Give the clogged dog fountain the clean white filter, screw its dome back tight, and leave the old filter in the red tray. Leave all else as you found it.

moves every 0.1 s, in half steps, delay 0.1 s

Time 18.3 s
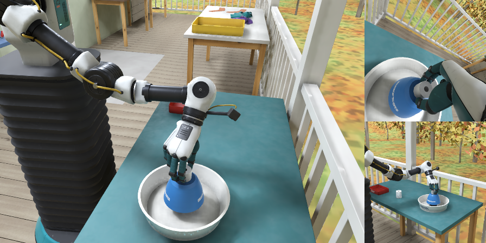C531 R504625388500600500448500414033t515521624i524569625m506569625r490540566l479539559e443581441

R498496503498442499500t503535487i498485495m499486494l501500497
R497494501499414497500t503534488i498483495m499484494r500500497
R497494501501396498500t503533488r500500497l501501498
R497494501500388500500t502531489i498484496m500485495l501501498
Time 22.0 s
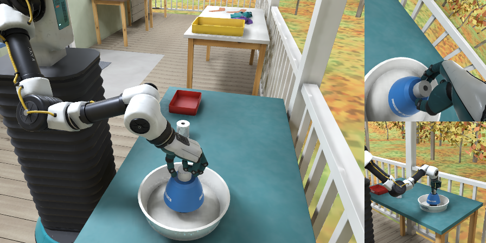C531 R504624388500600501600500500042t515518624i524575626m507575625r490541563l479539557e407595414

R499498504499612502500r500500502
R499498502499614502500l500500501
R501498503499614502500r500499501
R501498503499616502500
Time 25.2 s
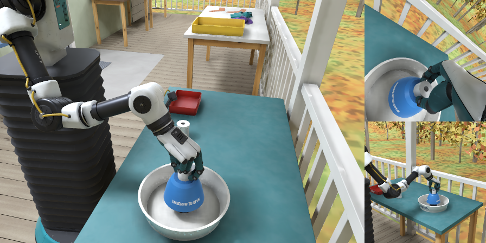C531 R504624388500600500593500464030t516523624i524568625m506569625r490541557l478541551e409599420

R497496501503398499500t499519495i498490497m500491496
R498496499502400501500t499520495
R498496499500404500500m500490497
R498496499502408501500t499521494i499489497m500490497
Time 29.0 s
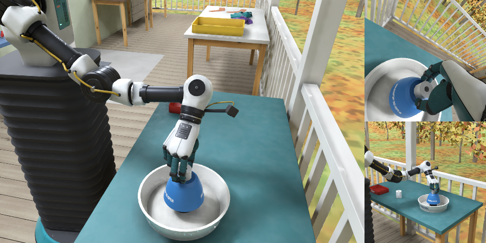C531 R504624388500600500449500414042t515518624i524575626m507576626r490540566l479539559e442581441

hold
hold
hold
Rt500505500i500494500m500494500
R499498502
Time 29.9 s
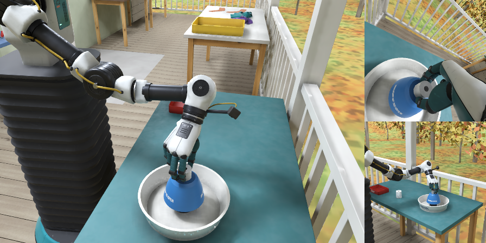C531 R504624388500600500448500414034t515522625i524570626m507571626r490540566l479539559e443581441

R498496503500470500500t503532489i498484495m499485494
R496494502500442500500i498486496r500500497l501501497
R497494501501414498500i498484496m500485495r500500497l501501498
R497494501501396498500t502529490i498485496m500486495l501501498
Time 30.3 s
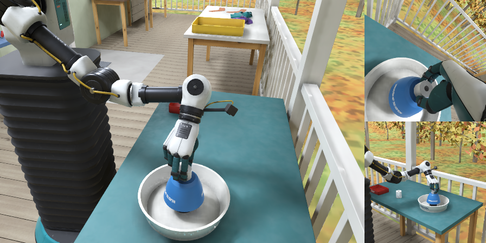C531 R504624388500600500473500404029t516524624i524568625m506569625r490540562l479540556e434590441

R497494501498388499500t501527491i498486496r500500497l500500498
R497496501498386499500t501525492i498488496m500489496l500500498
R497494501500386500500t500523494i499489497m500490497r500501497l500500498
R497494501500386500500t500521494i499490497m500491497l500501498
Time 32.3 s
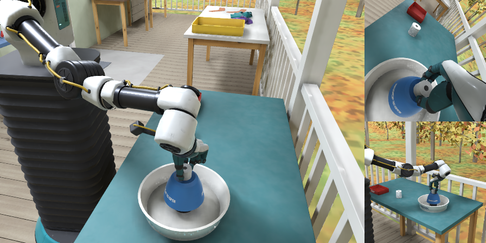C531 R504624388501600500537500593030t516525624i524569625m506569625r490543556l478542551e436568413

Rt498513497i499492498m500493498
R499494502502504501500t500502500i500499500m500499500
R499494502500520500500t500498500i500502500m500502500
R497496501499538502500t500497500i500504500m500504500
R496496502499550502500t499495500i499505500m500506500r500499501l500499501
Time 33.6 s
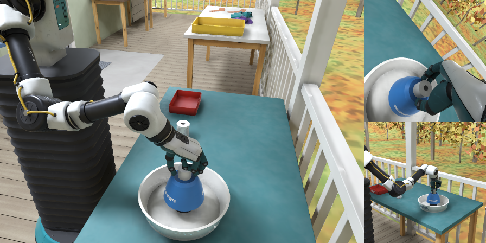C531 R504623388500600500600500496043t516518624i523576626m506575626r490540564l479539558e407596414

R501498503500610500500
R499498504499614502500
R499498502498616503500
R501496503498616503500
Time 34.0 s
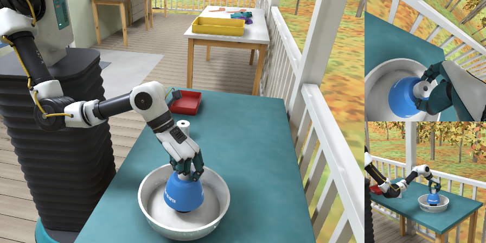C531 R504623388501600501569500428043t515518624i523576626m506575626r490540566l479539560e416601431

R501496503499616502500
R499498504499614502500
R498498503499614504500
R498496503499602504500
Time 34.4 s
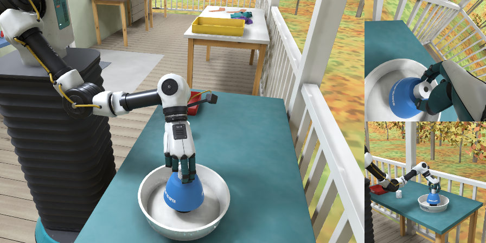C531 R505624388502600501506501400043t515518624i523576626m506575626r490540566l479539560e428595439

R498492503501586503500
R495494504499554502500
hold
hold
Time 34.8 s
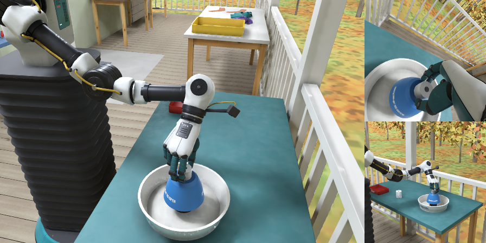C531 R505623388501600500449500414043t515518624i523576626m506575626r490540566l479539560e443581441

hold
hold
Rt500505500i500494500m500495500
hold
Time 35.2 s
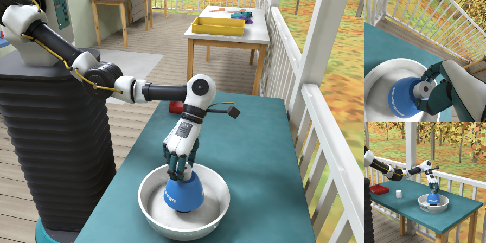C531 R504623388500600500448500415042t515518624i523576626m506575626r490540566l479539560e443581441

Ri500494500m500495500
R499496502500498500500t500499500i500495500m500495500
Rt500512497i499493498m500494498r500500499l500500499
R498496503500494500500t502525493i499488497m500489496r500500497l500500497
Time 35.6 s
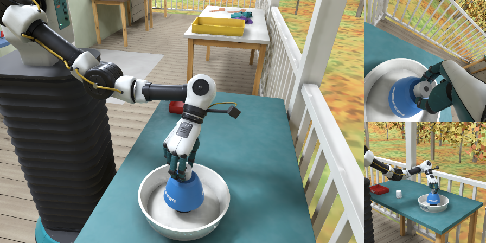C531 R504623388500600500448500414034t515521624i524569626m506569626r490540566l479539560e443581441

R498496503500470500500t503534488i498485495m500486494l501500497
R498494503500438500500t503531490m500487495r500500497
R497494501501410498500i498484495m500486494r500500497l501501498
R497494501501392498500t502528491i498485496m500486495l500500498
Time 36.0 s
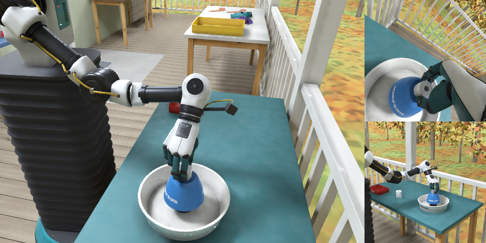C531 R504624388500600500467500406029t516524624i524568625m506568625r490540563l479539557e438587441

R497494501500384500500t501526492i498486496m500488495r500500497l500500498
R499492502498382499500t501524493i498488497m500490496r500500497l500500498
R499492502498382499500t500522494i499488497m500491497l500501498
R497492501501380498500t500521494i499489497r499501497l500501498
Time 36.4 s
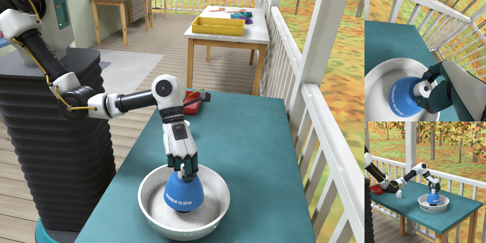C531 R504623388500600500552500415030t516524624i524568625m506568625r491540559l479540554e417600432

R497492501501382498500t500520495m500492497l500501498
R497492501501380498500t499519495i498490497
R499492502501386498500t499518495r500501499l500501499
R497492501503394499500r500502499l500501499
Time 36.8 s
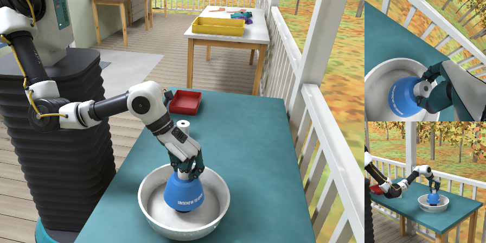C531 R504623388500600499598500481030t517524624i524569625m506569625r490541557l478541552e407596414

R497490501503398499500t499520495i499489497m500491497
R498490499501400498500t500522494i498487497m500489496
R498490499501404498500
R498490499503412499500
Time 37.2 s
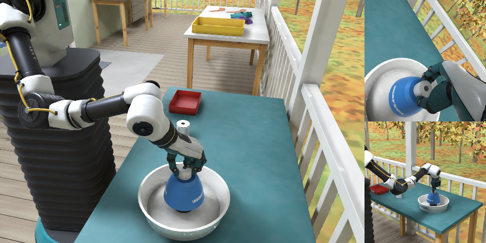C531 R504623388500600499591501542030t516524624i524569625m506569625r490543556l478542551e412588408

R499490502502430501500
R499492502502460501500t500521494
hold
hold
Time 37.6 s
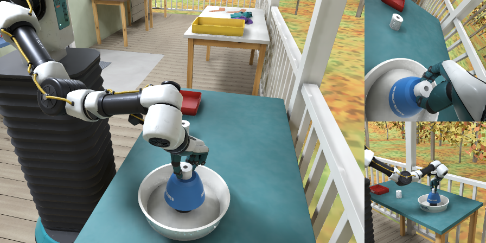C531 R505622388500600500560500580030t515524624i524569626m506569625r490543556l478542551e426578410

Rt501520495i499489497m500490497
hold
hold
R497494505
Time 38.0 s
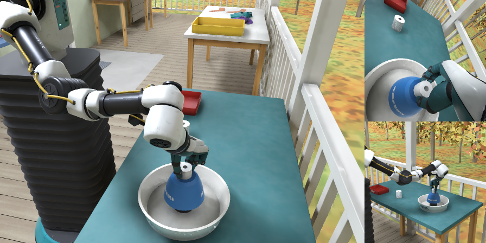C531 R504622388500600500560500580030t515524624i524568625m506569625r490543556l478542551e426578410

Rt501520495m500491497
Rt501519495
hold
hold
R499464502500510500500
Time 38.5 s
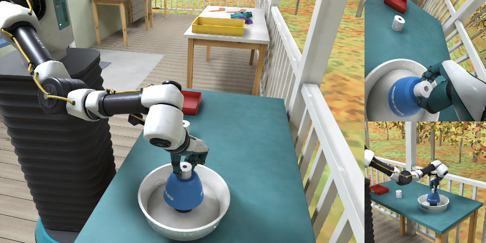C531 R504622388500600500560500580030t515523624i524568625m506569625r490543556l478542551e426578409

R498432503498522499500
R498404506498532499500
R503402514500538500500
R520420534501540498500
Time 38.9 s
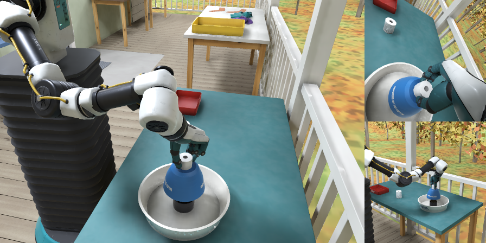C531 R504609389500600500572500569030t515523624i524568625m506569625r490543556l478542551e420579405

R537454555500540500500
R553490578502538501500
R561514588500534500500
R563530592500532500500
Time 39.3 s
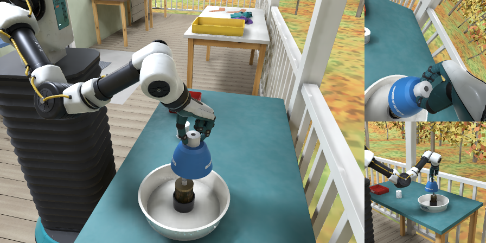C531 R513602400500600501588500547030t515523624i524568625m506569625r490543556l478542551e426585416

R559534590498532499500
R558538589498532499500
R558542589498532499500
R557546586500532500500
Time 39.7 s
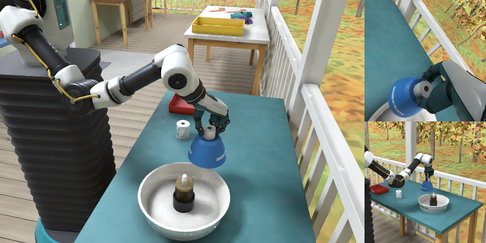C531 R525610418500600500597500526030t515523624i524568625m506569625r490543556l478542551e433590437

R555552579498532499500
R541568560498532499500
R524580539498530499500t502519495
R507578517498524499500
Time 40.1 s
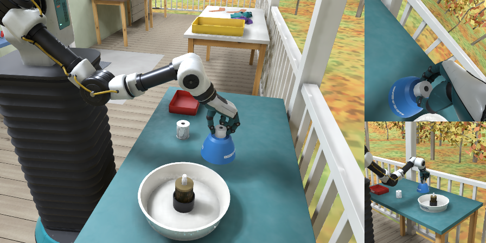C531 R535622432500600500600500504030t515523624i524568625m506569625r490543556l478542551e436591452

R499562504498516499500
R496542499500510500500
R497524501500508500500
R499510502
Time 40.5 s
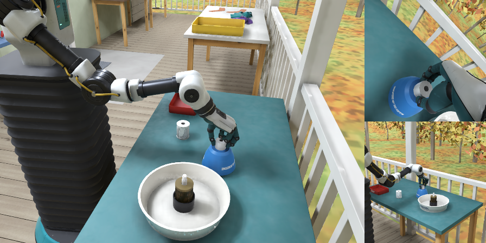C531 R536634433500600501600500493030t516523624i524568625m506569625r490543556l478542551e435593454

hold
hold
hold
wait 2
R499496502
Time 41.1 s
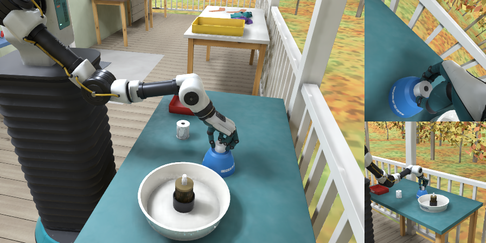C531 R536635433500600500600500491030t516523624i524568625m506569625r490543556l478542551e435593454

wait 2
R499496502t502515497i498492498m500493498
Rt501505499i499497499m500498499
Rt500499500i500501500m500501500
Rt500497500i500503500m500503500
Rt500495500i500505500m500505500
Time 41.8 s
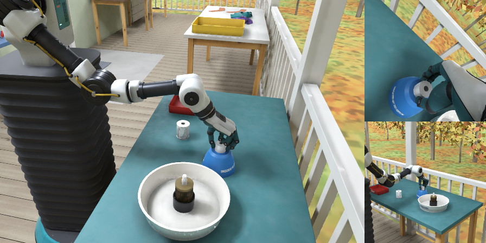C531 R536635433500600500600500491033t516522624i524570625m506570625r490543556l478542551e435593454

Rt499494500i500508500m500508500r500500503l501498502
Rt499497500i500505500m500505500r500499504l500499502
Rr500498507l501498506
R497478501499498497500t500491500i499509500m500509500r500499504l500499503
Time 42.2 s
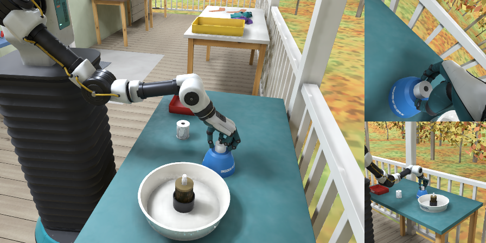C531 R536635433500600500600500491045t515517624i524577626m506577625r490542559l478541553e435593454

R494444498499498494500t500490500i499510500m500510500r500501504l501498503
R481428482497500491500r500500502l501499503
R460440453497500486500r500500502
R442464429499500484500l500500502
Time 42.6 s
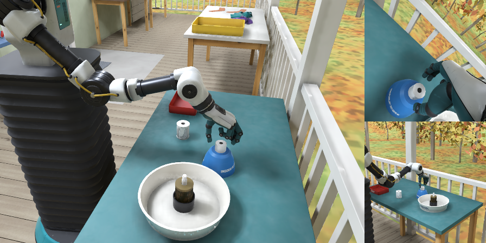C531 R534626430505600499600495492064t515507624i523586626m506586625r490541564l479538558e431596451

R434476416500500483500r500499501
R434482416500500483500r500499501
R434484416497500483500
R436484417497500483500
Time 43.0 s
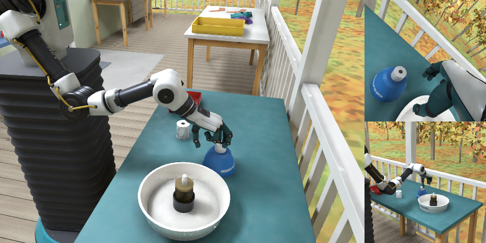C531 R523622415516599499598484492065t515507624i523587626m506587625r490541565l479539559e419602439

R436486417500500483500r500500501
R436488420500500483500
R438494421499500484500
R448506435499500487500
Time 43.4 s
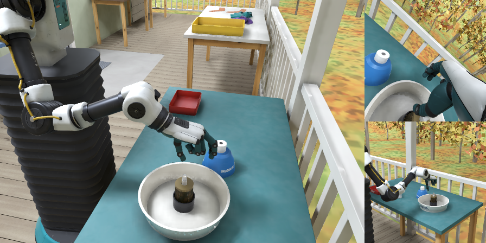C531 R510619396529596497595471492065t515507624i523587626m506587625r490540566l479539559e395600414

R467522460498500492500
R484526484
R495516497
R500502500500500500500
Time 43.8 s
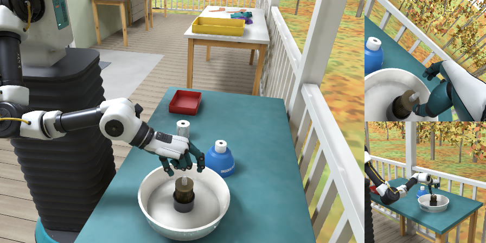C531 R504623388534594497594466493065t515507624i523587626m506587625r490540566l479539559e388597409

hold
hold
R498522503
R498548503501500498500
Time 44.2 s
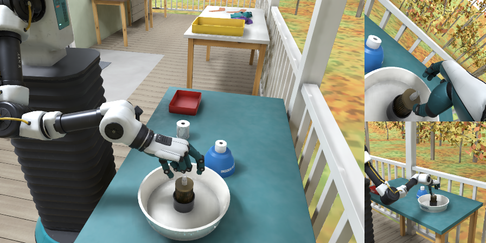C531 R504624388534594497594466493065t515507624i523587626m506587625r490540566l479539559e388598409

R498564503
R498560503
R498548503
R498536503
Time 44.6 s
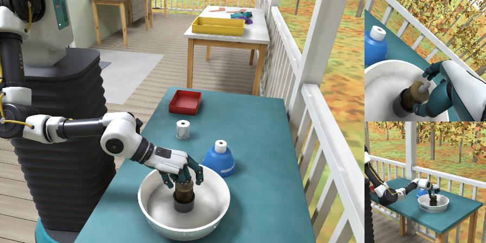C531 R504636388535594498593465492065t515507624i523587626m506587625r490540566l479539559e388601414

R501516503
R501504503
hold
hold
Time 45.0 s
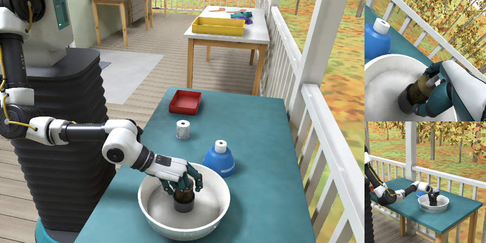C531 R504640388535594497593465492065t515507624i523587626m506587625r490540566l479539559e388602415

R499496502
Rt500512500i500489500m500488500
hold
Rt500511500i500489500m500488500
Rt500499500i500499500m500499500
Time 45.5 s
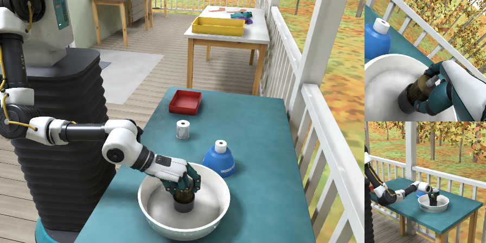C531 R504640388535594497593465492049t515514625i523579626m506577626r490540566l479539559e388602415

Rt500506499i500498499m500498499r500500499l500501500
Rt501513498i500495499m500495498r500500497l501501498
Rt501518497i499492499m500492498
Rr500500497l501500497
R499488502t501518497i499490499m500490498r500500497
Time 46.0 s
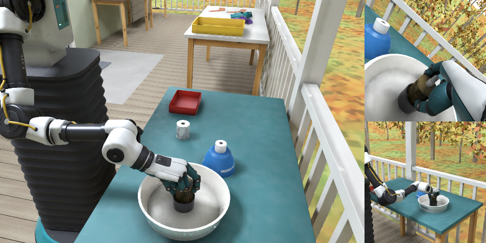C531 R504640388534594497594465492047t515516624i524577625m506576625r490540564l479540557e388602415

R501476503r500500497l500500498
R501456503r500500497l500500498
R499434502r500500497l500501498
R499414502
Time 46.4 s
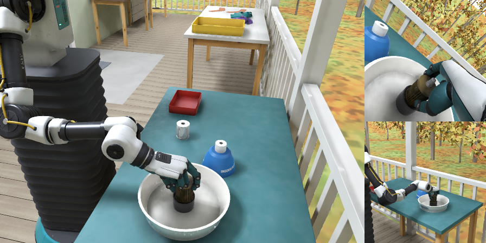C531 R504636388534594497594465492046t515515624i524577625m506575625r490540561l479539555e388601414

R501406503r500501497l500501498
R501412503
R501422503
R499446516r499501499l500501499
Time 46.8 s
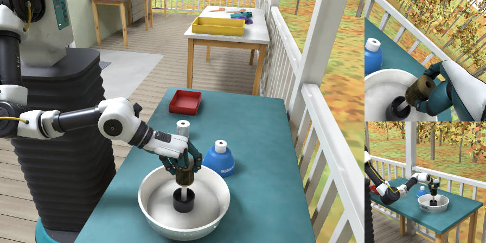C531 R504617388535594497593465492046t515515624i524576625m507575625r490541557l479541552e387595405

R499472540
R498500569
R498522594500502500500t502519497r500501499
R499534604499502502500
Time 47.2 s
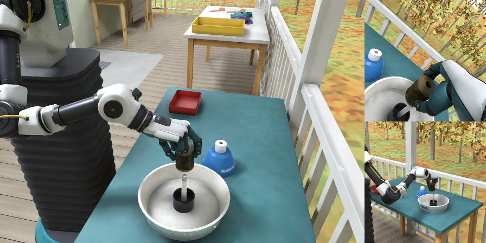C531 R504613395535594497593465492046t515515624i524576625m507575625r490542557l478542551e388597409

R498538605
R498532594
R496528575
R499516550
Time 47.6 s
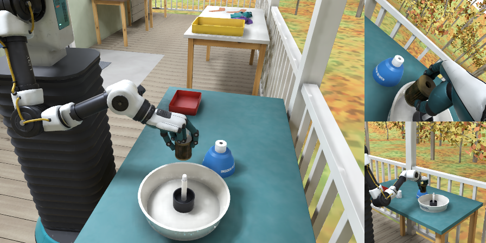C531 R503621417534594496594466491046t516515624i524576625m507575625r490542556l478542551e390611435

R497508525
hold
hold
hold
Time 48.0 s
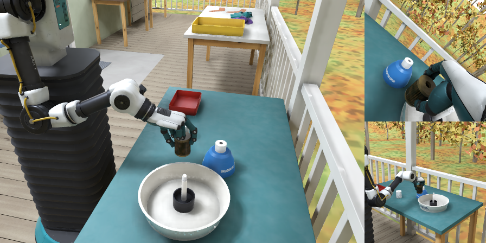C531 R503623421534594496594466492046t516515624i524576625m507575625r490542556l478542551e390612439

hold
hold
R502496504
hold
hold
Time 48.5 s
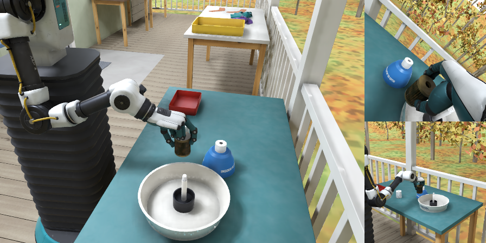C531 R503623421534594497594466492046t516515624i524576625m507575625r490542556l478542551e391612439

hold
B499501503
B498504512
B496509525
